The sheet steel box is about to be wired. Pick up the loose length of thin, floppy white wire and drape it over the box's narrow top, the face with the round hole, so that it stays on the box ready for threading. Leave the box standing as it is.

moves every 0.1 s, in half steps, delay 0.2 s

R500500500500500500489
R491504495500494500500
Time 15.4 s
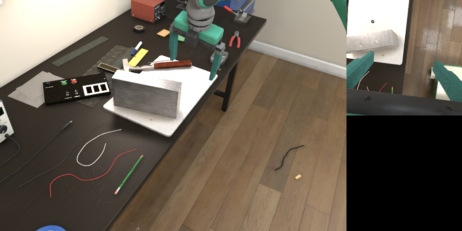C542 R521641456501596527586513450128e611568470

R478510490501484503487
R464516482502474505500
R455520477502466505489
R449522476503462506500
R447524475503462506490
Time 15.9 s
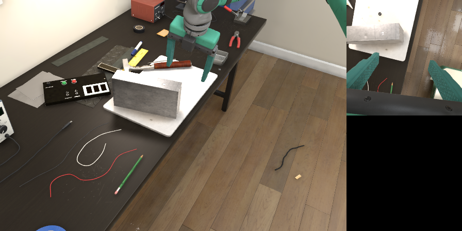C542 R515644453495596527592515463096e609570470

R449524476503464506500
R449522476503464506489
R448522474504462505500
R448524474504462505489
R448524474504462505500
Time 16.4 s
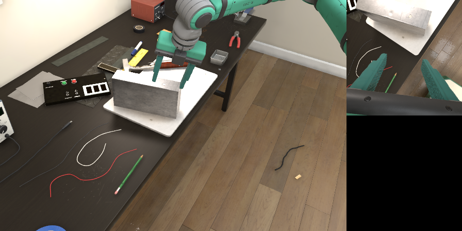C542 R501650447481595526598521498075e602575471

R450522474505462503490
R448522474508464502500
R450524474510464503489
R450524474510462503500
R450522474510464503489
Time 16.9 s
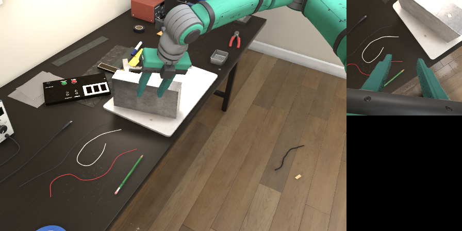C542 R487657439470593522592521534043e593580470

R448522474511464501500
R448524474512464500490
R450524474512464500500
R452524475513464501489
R453524474513466501500
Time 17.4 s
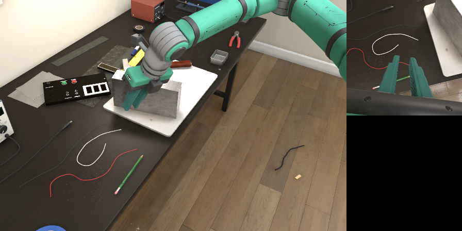C542 R473664432462590520574517565022e582583468

R452528475513466498489
R454530476514464496500e453500485
R457534478515464497500e456500485
R460536478515466497500
R462540479514466496500
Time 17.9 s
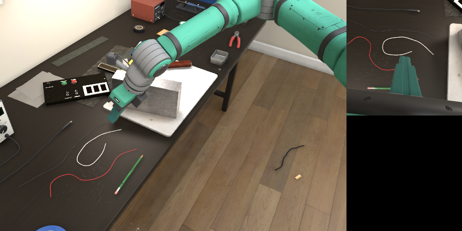C542 R460671425458589518548505588000e570585465

R463542480514466496500
R464542482513466498500
R463542480510464499500
R464544478505462498523
R465542476497462501500e484518491
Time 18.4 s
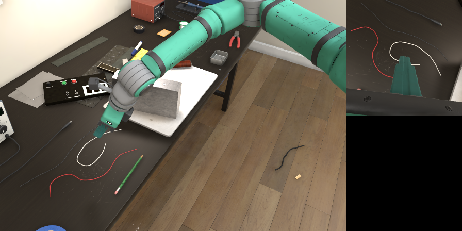C542 R449683419455588515517492598000e558588460

R468538475490464501500
R474530481487470502500
R481524485487476502500
R488514489489484503500
hold
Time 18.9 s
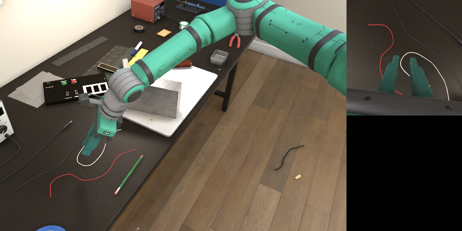C542 R441693413453588496485497599023e554593457

hold
hold
R502504501
R503530504
R503556506
R504558505
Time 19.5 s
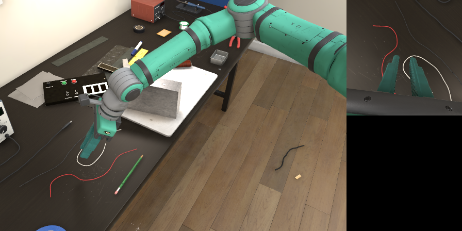C542 R440695412453588490480500598023e555596458

R503548504e496526495
R503536504
R502526501
R500516500
R500508500
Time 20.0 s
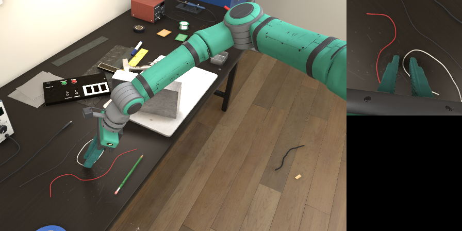C542 R441708413453588490480500598023e554604456

hold
hold
R500502500501500498483
hold
R500502500500500500500
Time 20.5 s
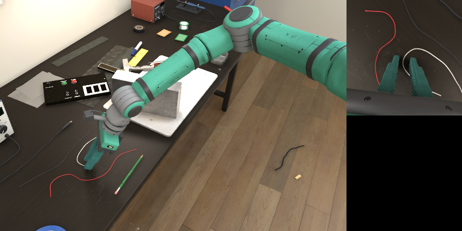C542 R441710413452587490480500598021e554606456

hold
hold
hold
R503476504
R505446507
R509416512
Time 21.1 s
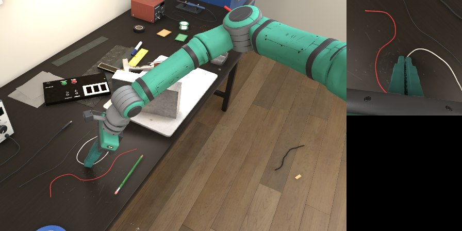C542 R441710413453588490480500598002e554606456

R514402517e524428518
R514400519
R513410518
R508446511
R503482502
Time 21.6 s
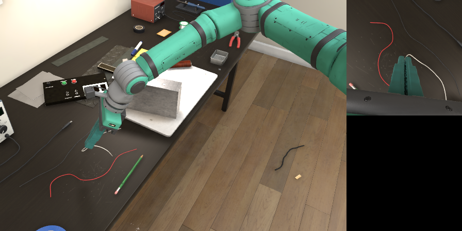C542 R443689417452587491481500598002e560591460

hold
hold
hold
hold
hold
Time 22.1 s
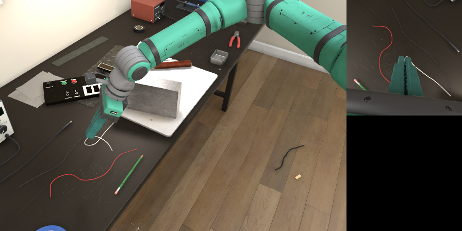C542 R444682418453588491480500598002e562586461

hold
hold
R509476512503498499500
R519450527507498499500
R526432535510496499500
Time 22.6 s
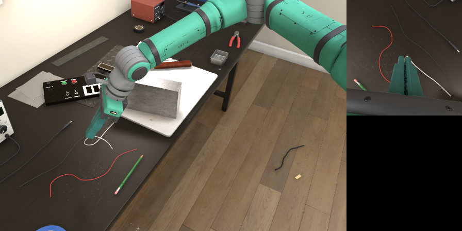C542 R444682418453588491480500598002e562586461

R531424538510496499500
R534418542510496499500e541430505
R535418545511496497500e540428502
R533418544511494497500e541434500
R535418545511494497500
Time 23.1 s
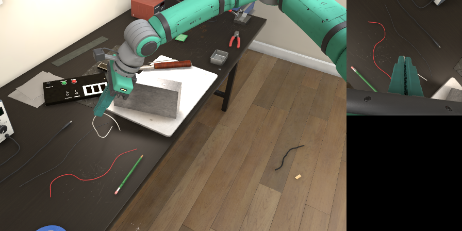C542 R451664428453588497477492597002e571571464

R539424549511496497500
R542432556513496498500e558474507
R551454565513496498500e567502515
R559476574511496497500
R562486578510494499500
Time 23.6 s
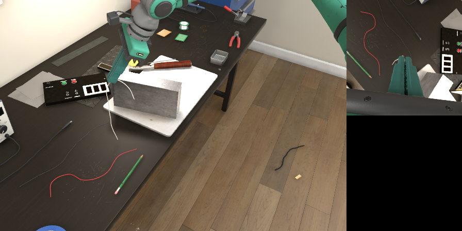C542 R462642441455589505473481594002e584557464

R561492580512494500500
R555498579513496498500
R548504575511496497500
R538512572508498498500
R530520569508498498500
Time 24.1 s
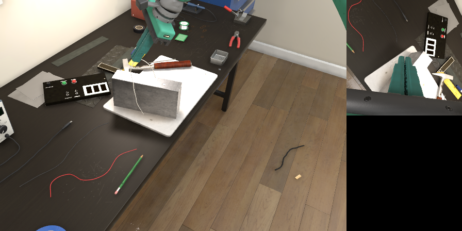C542 R477638462455589512468472590002e603557467

R523526565510496499500
R519528565509498500500
R516530566507498499500
R517532564
R516534562503500499500
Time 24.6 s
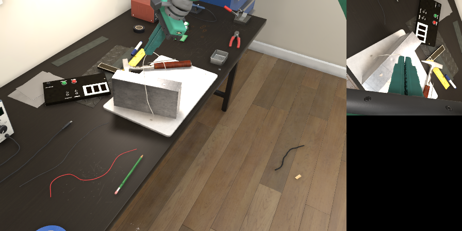C542 R485644481456588518465465587002e611561468

R514540556
R511552545502500501500
R509562533
R505568519
R502568513
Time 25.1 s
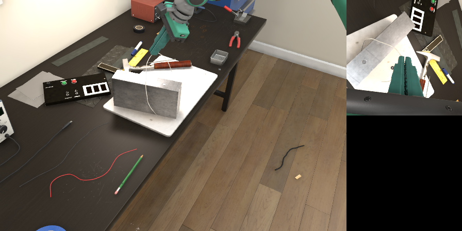C542 R489655497456588519464463586002e613571470

R503562511
R504552509e494524503
R503542506
R501532507
R500520504
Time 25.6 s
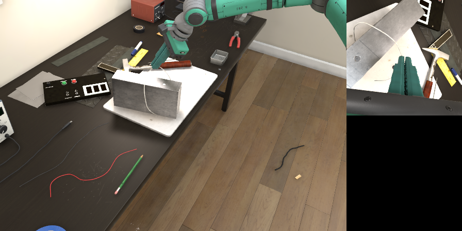C542 R490673501456588520464463586002e612581471

hold
hold
hold
hold
R502498501500500500519
hold
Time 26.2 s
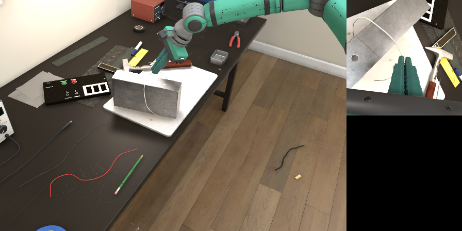C542 R490677502456588520464463586002e611584472

R500500500
hold
R500496500
R503476506
R508454511
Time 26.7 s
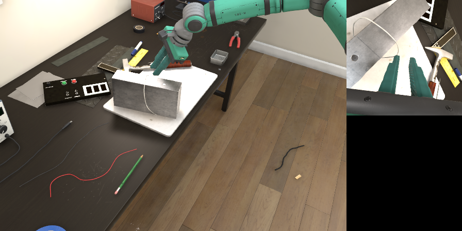C542 R490677502456588520464463586021e612584472

R515438506500500500503
R522426494500500500518
R530418483
R534414471500500500525
R535422469
